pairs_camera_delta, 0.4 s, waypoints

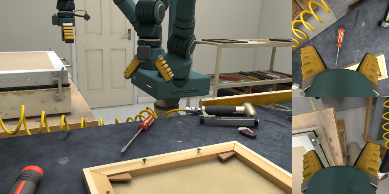R -330 -233 1132, -2 96 28, 38 26 -89, 87. L 7 -51 808, -2 96 27, 95 10 -29, 87. Camera 323, 2 -96 -28

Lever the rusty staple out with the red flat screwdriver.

R: position x=+0 y=+0 z=+0 | L: position x=+0 y=-8 z=-2 rotation rx=+0.2 ry=+0.0 rz=-0.1 grip=+1
